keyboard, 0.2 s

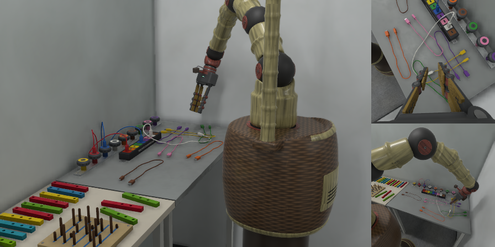R 55 593 2306, -30 92 -25, -64 -1 77, 29. Base. Camera 734, 0 28 96, 100 0 0

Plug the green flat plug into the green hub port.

> d10 f1 w21 i8 q10 l8
